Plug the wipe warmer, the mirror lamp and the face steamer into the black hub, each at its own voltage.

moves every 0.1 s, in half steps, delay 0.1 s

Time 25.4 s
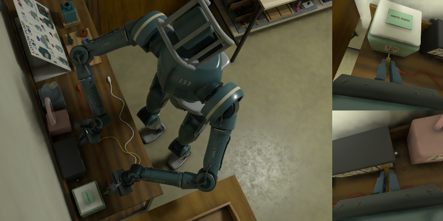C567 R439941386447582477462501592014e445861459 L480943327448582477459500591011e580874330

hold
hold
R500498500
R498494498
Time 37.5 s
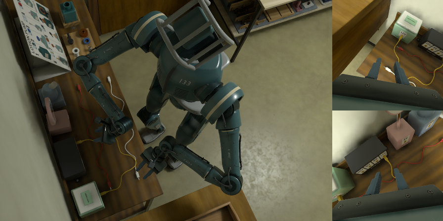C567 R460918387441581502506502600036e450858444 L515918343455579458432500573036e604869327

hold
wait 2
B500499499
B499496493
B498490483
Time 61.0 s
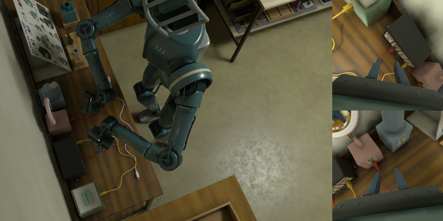C567 R442928427443582508514500599036e449856488 L462929372468591473414484548036e542867349

R531504545500536500500 L566508464489464493500
R531504547500538500500 L568508464491464493500
R531506547500538500500e506520503 L569508466491464493500
R533506545502536500500e502508502 L569508468491464493500
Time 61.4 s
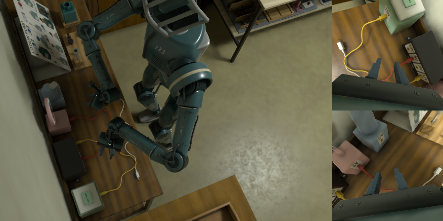C567 R448929436447582522540501592036e450861490 L476931364481589459403491524036e548867347

R533504545502536500500e500498498 L569510470491464493500
R533504545500538500500e498494500 L570512474489462493500
R533504545500536500500e496494502 L570514482489462493500
R531506545502536500500e496496502 L573516488491464493500
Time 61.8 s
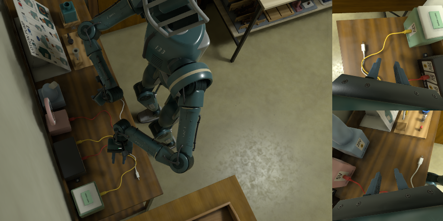C567 R457930447456582537565501576036e450861490 L493933358500586449400497494036e554868347

R533506545500538500500e495496507 L575516487491464493500
R535508544500538500500e495496507 L567516490491468495500
R533510543500536500500e495496507 L553516492493474495500
R533510543500538500500e495496509 L534516494496484496500
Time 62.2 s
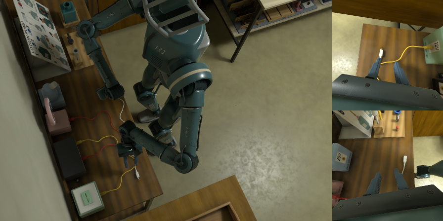C567 R463932455466582547582501558036e449860491 L506936356514583445404499474036e558869347

R533510541500536500500e493494511 L516514498498492498500
R530514537500532500500e495492507
R526516531500526500500e494492505
R516514518502518498500e498498502
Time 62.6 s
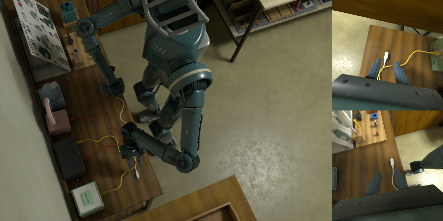C567 R470934464479582554594501535036e448859493 L509938356518582445405500468036e559869347

R507512507502508498500
hold
hold
R500500500
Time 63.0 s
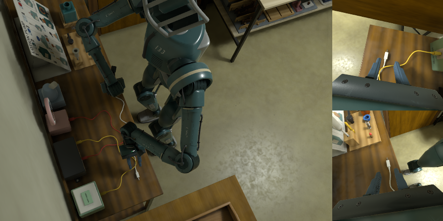C567 R471936465483582555595500530036e447859493 L509938356518582445405500468036e559869347

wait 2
R499512508500500500492 L503510494500500500492
R496524519 L508522485
R491542531 L513540474
R490554537 L517550470
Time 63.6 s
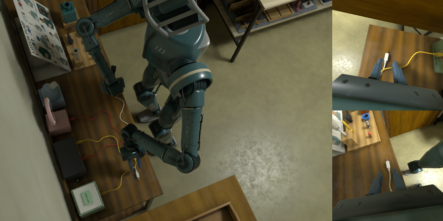C567 R471940468483582555595500530028e447860495 L510941354518582445405500468028e560869347

R492552535498498500500 L515548476
R493540527 L510540485
R496524517 L503526494
R497512508 L500514498
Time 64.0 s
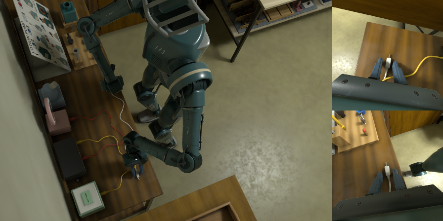C567 R469949475482582555595500531028e448865500 L513951349518581445405500468028e562870348

hold
hold
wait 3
R500500500500500500472 L500502500502498500472
hold
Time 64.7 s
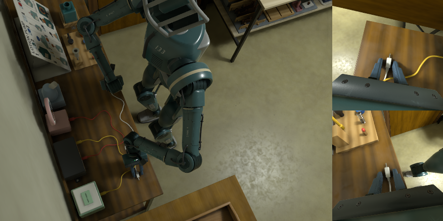C567 R469950475482582554595500531028e448865500 L513951349518581445405500468028e562871349

L498502500500500502500
hold
hold
hold
R500494498 L498496500
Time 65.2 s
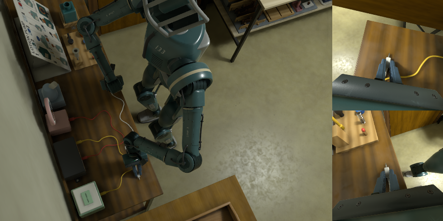C567 R469950475482582554595500531011e448865500 L513951349519582445405500468011e562871349

R499482494502496500500 L496484502500504500500
R499468490500492500500 L493466509500508500500
R498456484500488500500 L490452515500514500500
R492456483500480500500 L479454514500520500500
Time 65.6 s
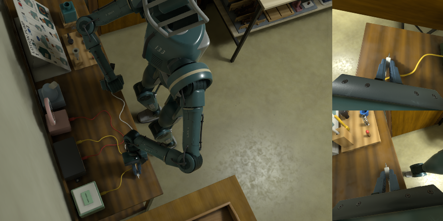C567 R469946474480582554594500535011e447864500 L512947350516582445404500472011e562870348

R482468484500472500500 L471468509498528500500e491484491
R472484485500468500500 L463484508498532500500
R468492487502466500500e494474487 L458492507498536500500
R466494488500464500500 L458494507500538500500
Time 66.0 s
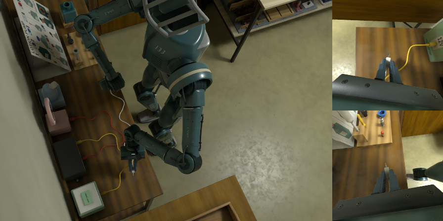C567 R463939470468582548583500556011e445857497 L504941353502581442400500496011e561867346

R466494486500462500500 L458496507500538500500
R466496486500464500500 L457496507500538502500
R466498486500464500500 L457498509500538502500
R468498485500464500500 L457500509500538500500
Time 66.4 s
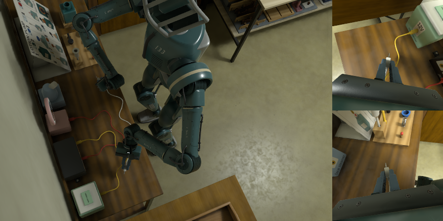C567 R457938467457582539567500574011e444853496 L496940354488582444402499520011e560866345

R466498486498464500500 L457500507498538500500
R468500485498464500500 L457500509498538502500
R468502485500464500500e492492519 L457500509500538502500
R468502485500462500500e491502531 L457500509500538500500
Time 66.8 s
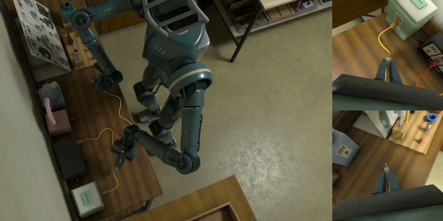C567 R450938464448582525545501589011e443848497 L487940356472581449412499547011e559865345

R468502485500462500500e492506535 L457502509500538500500
R468500484500464500500e492506537 L459504511500538500500
R470500483500464500500e492504539 L459504511498538500500
R470502485498464500500e492500539 L461504510498538502500
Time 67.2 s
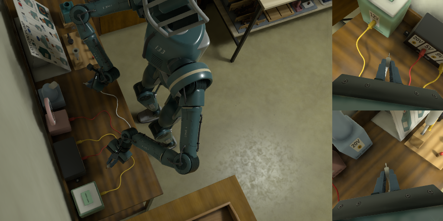C567 R443938461443582511519500598011e441849504 L478941358459581458428500570011e558863344

R470504485498464500500e495504541 L459504511500538502500
R470504485500464500500e495504543 L461506508500536500500
R472506483500464500500e497506543 L459506509500534500500
R472506485500464500500e499508542 L458508505500528500500
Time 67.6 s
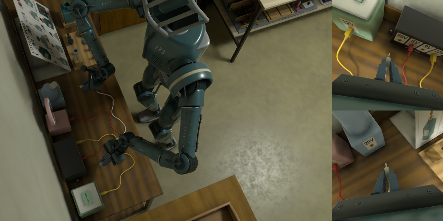C567 R437939458443582495492500600011e440850512 L469942360449581471450500586011e556862344

R472506485498464500500e499506544 L457508495500518500500
R470506483498468500500e500502534 L463506490500508500500
R466508484500474500500 L471504491500504500500
R464508482500482500500 L481504492
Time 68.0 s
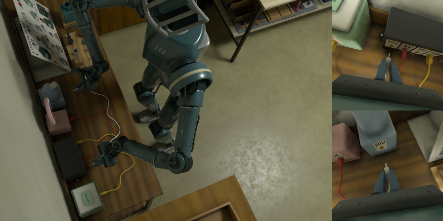C567 R430940454445581481468501595011e440851521 L461944359446581477460500592011e551862344

R466506484
R473504489 L498500498
R481502492
hold
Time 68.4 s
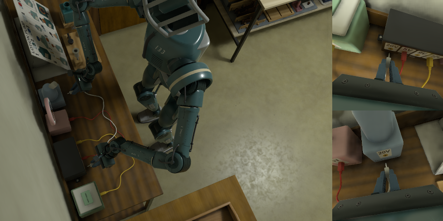C567 R424942452447582478463501593011e439850520 L459944358446581477461500592011e549863345

hold
hold
R500500500
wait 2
L498500498
L496498498
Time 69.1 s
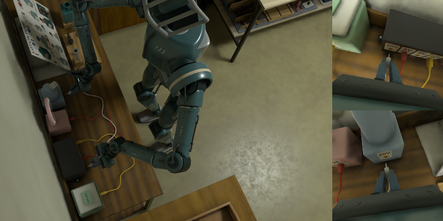C567 R423942451446581478463501593011e439850520 L459944358446581477461500592011e549862345

L492498499
L490498497
L488498497
L488498497
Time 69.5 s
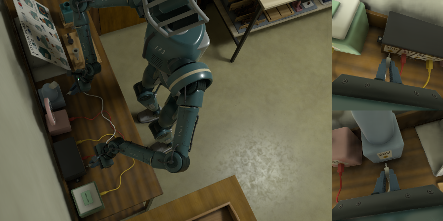C567 R423942451446581478463501593011e439850520 L457944357446581477461500592011e548863345

L487500495
L487500493
L483498494
L481496490
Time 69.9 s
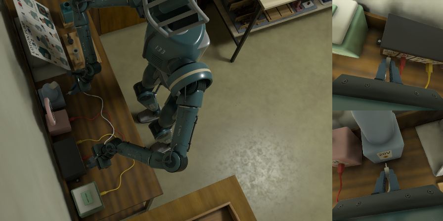C567 R423942451446581478463501593011e439850520 L455944356447582478461500592011e546863345

L477494489
L475494489
L470492487
L468492485
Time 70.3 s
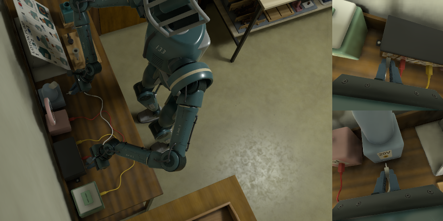C567 R424941451446581478463501593011e439850520 L453944356448583478461500592011e544862346

hold
L472492487497500508500
L472492487497500510500
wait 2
L477494489
L481494492
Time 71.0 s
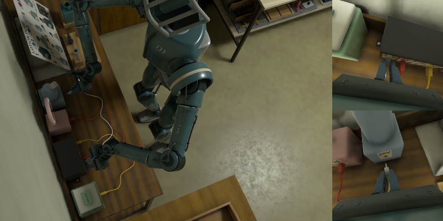C567 R423941451446581478463501593011e439850520 L453944355448583478461500592011e543862346

L489496495497500506500
L496498498
L500498500
L504498502
